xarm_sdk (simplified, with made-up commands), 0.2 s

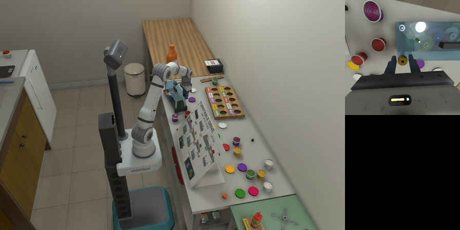R 446 410 143, 0 1 -100, -24 97 1, 34. Base. Camera -8 -1206 1462, 16 72 -67, 98 -20 1
arm.set_servo_cartesian([445.6, 409.6, 143.0, 179.4, 0.3, -166.4])
arm.set_gripper_position(259)
base.move(0.0, 0.0, 0.0)

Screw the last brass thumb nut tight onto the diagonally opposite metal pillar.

arm.set_servo_cartesian([445.7, 409.7, 142.8, 179.8, 0.7, -134.4])
base.move(0.1, 0.0, 0.0)
